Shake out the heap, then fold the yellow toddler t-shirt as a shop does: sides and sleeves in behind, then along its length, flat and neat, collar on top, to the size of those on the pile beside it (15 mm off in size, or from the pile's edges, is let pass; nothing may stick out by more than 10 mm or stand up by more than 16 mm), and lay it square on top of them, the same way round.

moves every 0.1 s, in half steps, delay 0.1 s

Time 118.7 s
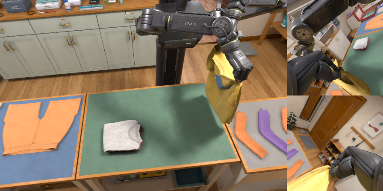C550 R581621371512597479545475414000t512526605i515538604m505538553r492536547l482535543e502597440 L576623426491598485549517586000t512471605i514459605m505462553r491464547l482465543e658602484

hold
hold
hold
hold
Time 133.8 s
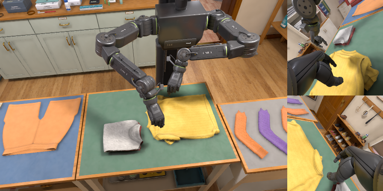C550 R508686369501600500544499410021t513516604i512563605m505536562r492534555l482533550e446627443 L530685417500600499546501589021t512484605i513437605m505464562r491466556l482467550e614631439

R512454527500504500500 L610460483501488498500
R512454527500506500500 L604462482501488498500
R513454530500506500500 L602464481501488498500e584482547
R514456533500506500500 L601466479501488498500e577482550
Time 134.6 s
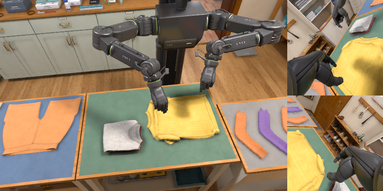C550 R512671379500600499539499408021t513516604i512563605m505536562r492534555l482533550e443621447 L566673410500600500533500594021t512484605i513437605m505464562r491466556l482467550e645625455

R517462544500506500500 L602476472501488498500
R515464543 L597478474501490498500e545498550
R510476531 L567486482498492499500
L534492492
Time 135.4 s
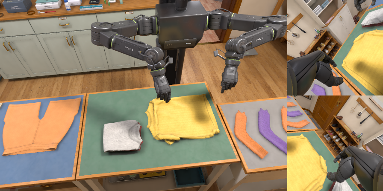C550 R515663387500600500536500407021t513516604i512563605m505536562r492534555l482533550e442617450 L586668404500600500525500597021t512484605i513437605m505464562r491466556l482467550e657625467

hold
R499498502500502500500
R499500502 L498500503
hold
hold
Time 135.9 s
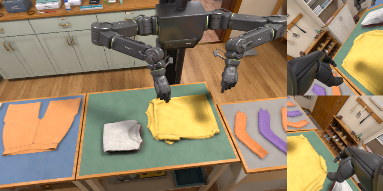C550 R515663387500600500535500406021t513516604i512563605m505536562r492534555l482533550e442617450 L586668404500600500525500597021t512484605i513437605m505464562r491466556l482467550e657625467

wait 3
Re504490497 Le499496497
Re502486497 L499500502e499492497
R501500503e503480495 Le500488496
Re501480494 Le500484496
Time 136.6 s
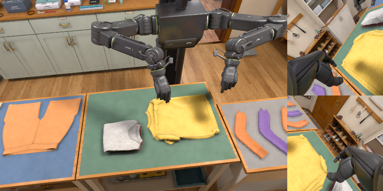C550 R515663387500600500535500406021t513516604i512563605m505536562r492534555l482533550e442615450 L586668404500600500525500597021t512484605i513437605m505464562r491466556l482467550e657625467

Re501478494 Le500480496
Re502476492 Le500478496
R499500502e500474491 L501500503e500476496
Re500470491 Le498472495
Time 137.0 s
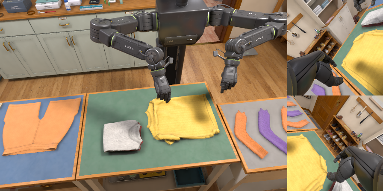C550 R515664388500600500535500406021t513516604i512563605m505536562r492534555l482533550e442611449 L586668404500600500525500597021t512484605i513437605m505464562r491466556l482467550e657621467

Re503470490 Le498472495
Re503472490 Le498474495
Re503472490 Le497474494
Re503470490 Le497474494
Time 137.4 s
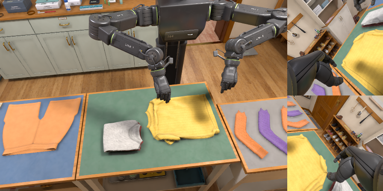C550 R515664387500600500535500406021t513516604i512563605m505536562r492534555l482533550e442606447 L586669405500600500525500597021t512484605i513437605m505464562r491466556l482467550e657616466

Re505470491 L499498502500500500500e498472492
Re505474491 Le497476494
R501498503e505478491 Le497480494
R501496503e504482493 Le497484496
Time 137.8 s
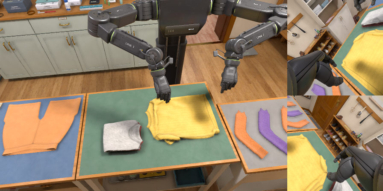C550 R515664387500600500535500406021t513516604i512563605m505536562r492534555l482533550e443601446 L586669404500600500525500597021t512484605i513437605m505464562r491466556l482467550e657612465

Re503486495 L501496503e497486496
Re502490497 Le497490496
hold
hold
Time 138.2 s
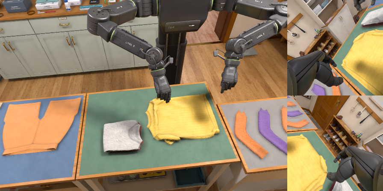C550 R515663387500600500535500406021t513516604i512563605m505536562r492534555l482533550e443598445 L586668405500600500525500597021t512484605i513437605m505464562r491466556l482467550e657609465

hold
R499502506 L500500504t500498500
R497520526500502500500t500502500i500497500 L496516519500494500500
R495544550498504499500t500505499i501494499m500500499 L492534535499488502500t501493499i501506500m500500499r500500499
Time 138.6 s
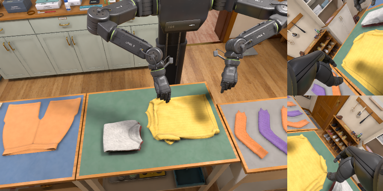C550 R515664388500600500535500406021t513516604i512563605m505536562r492534555l482533550e443598445 L586669405500600500525500597020t512483605i513437605m505464562r491466556l482467550e657609465

R494562568497506501500t500502500i500498500m499500500 L489548549497484501500t500497500i500502500m500499500r501500500
R495568575498508499500t500502500i500498500 L488552550497484501500t500496499i500503499r501500500
R495568575498508499500t501507499i501493499m500500499r500500499l500500499 L488556550497484501500t500501500i500501500m500500501r500500501
R496568573498508499500t500499500i499500500m500500501r500500501l500500501e491542504 L489558549497484501500i500501500r499500500
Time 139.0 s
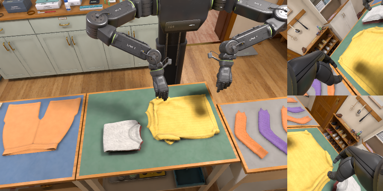C550 R514674399500600499531499405015t513520604i513559605m505536562r492534555l482533550e440604447 L584677412500600499516501599014t513478604i513441605m505463562r492466555l482467550e657614465

R496570573498508499500t500505499i500494499m501500500r500500499l500500499e495542504 L489560549497484501500e494528494
R496570573498510499500t499498501i499502501m500500501r500500501l500500501 L488560546498484499500e483542490
R496570573498510499500t500504499i501495499m500500499r500500499l500500499 L488562546498484499500
R496570573497508501500t500498501i500503501m500500501r500500501l500500501 L486564545498482499500
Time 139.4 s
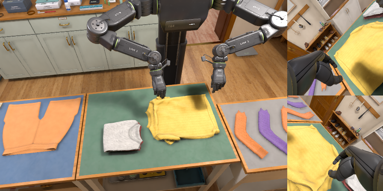C550 R513687411501600497526497403011t513523604i513555605m505536562r492534555l482533550e438611448 L582688420500600497507503600015t513480604i513441605m505463563r491466556l482467550e655620464

R496568573497508501500e505554503 L486564545497484501500
R496570573497510501500m500500501e506552501 L486566545497484501500
R497570571498510499500 L487570543497484501500
R498566570498510499500 L487568541497486501500e467544489
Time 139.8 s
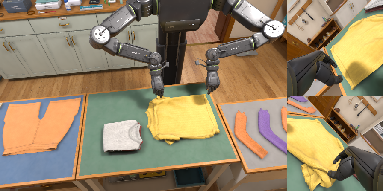C550 R512699424500600496520496402013t513521605i513558606m505536563r492534556l482533550e439621449 L580699428500600496496504600015t513480604i513441605m505464563r491466556l482467550e651631464

R498546549 L492548527498490499500e475526488
Le485508489
L500504504
hold
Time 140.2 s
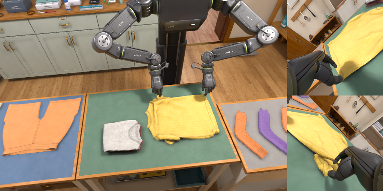C550 R512707431501600495517495402013t513521605i513558606m505536563r492534556l482533550e440629450 L578707432501600495491505599015t513480604i513441605m505464563r491466556l482467550e647637462

hold
R503506502 L499508502
R504514505 L499516502
R506522506 L501522503
R506522506 L501524503
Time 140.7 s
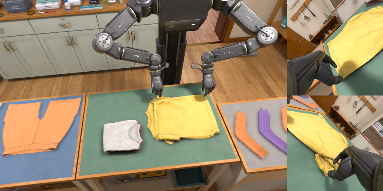C550 R512708431501600495517495402013t513521605i513558606m505536563r492534556l482533550e441630450 L578708432501600495491505599015t513480604i513441605m505464563r491466556l482467550e647638462

R506522506 L501524503
R505520503 L501522503
R503514504 L499514502
hold
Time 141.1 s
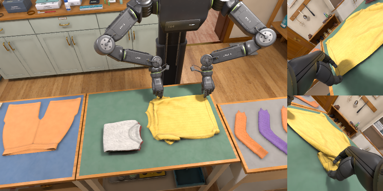C550 R513712432501600495517495402013t513521605i513558606m505536563r492534556l482533550e443633450 L578713432501600495491505599015t513480604i513441605m505464563r491466556l482467550e646640463

R501500503
L501500503
hold
R500500500
R500504500 L501502503
R500508500 L501506503
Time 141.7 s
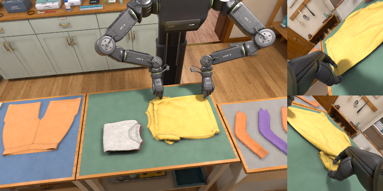C550 R513713432501600495517495402013t513521605i513558606m505536563r492534556l482533550e443634449 L578714432501600495491505599015t513480604i513441605m505464563r491466556l482467550e646641463

R501510503 L499510502
R501510503 L500508500
hold
R501504503
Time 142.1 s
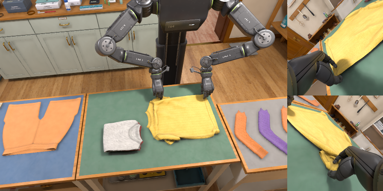C550 R513715432501600495517495402013t513521605i513558606m505536563r492534556l482533550e443635450 L578715432501600495491505599015t513480604i513441605m505464563r491466556l482467550e645642463

R499504502 L501500503
hold
hold
hold
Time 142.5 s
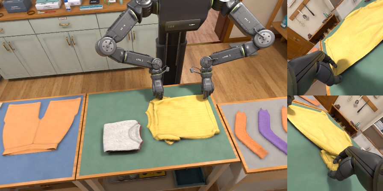C550 R513715432501600495517495402013t513521605i513558606m505536563r492534556l482533550e444635450 L578715432501600495491505599015t513480604i513441605m505464563r491466556l482467550e645642463

R500502500t500504500i500496500 Lt500498500i500502500
Rt500506500i500493500 Lt500496500i500504500
Lt500496500
Rt500507499i501492499 Lt500496500i500504500
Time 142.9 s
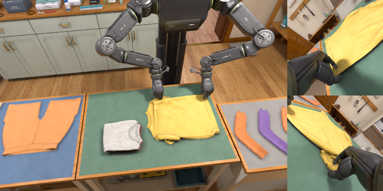C550 R513715432501600495517495402011t513522605i513554606m505536563r492534556l482533550e444635450 L578715432501600495491505599011t513477604i513443605m505464563r491466556l482467550e645642463

Rt500508499i501492499 L500500500t500496500i500504500
Rt500508499 L500502500i500504500
Ri501495500 Lt500496500i500504500
Rt500507500i501495500 Lt500496500i500504500
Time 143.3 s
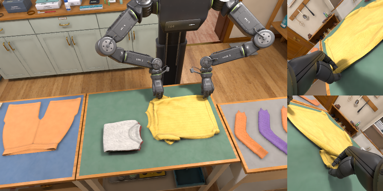C550 R513715432501600495517495402002t513527605i514547606m505536563r492534556l482533550e444635450 L578716432501600495491505599005t513473604i513448605m505463563r491466556l482467550e645642463

Rt500506500i501494499 Lt500496500i501505500
Rt500506499i501494498 L501502503t500496500i501505500
Rt500508499i501494498 Lt500496500i501506500
Rt500508499i500498499 Lt500495500i501507499
